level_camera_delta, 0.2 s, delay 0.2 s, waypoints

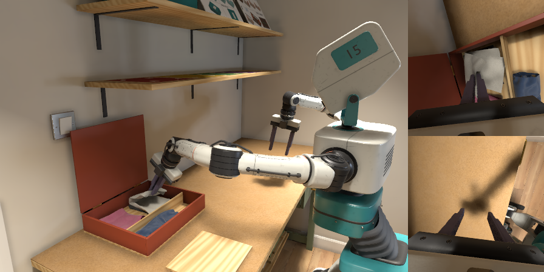R 365 425 1381, -15 99 9, 85 17 -49, 70. L -212 511 1109, -45 83 34, 67 56 -49, 6. Base. Camera 596, 0 25 97, 100 1 0

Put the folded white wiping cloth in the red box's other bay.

R500501499500500500500 L507510496501500500498 B500500501
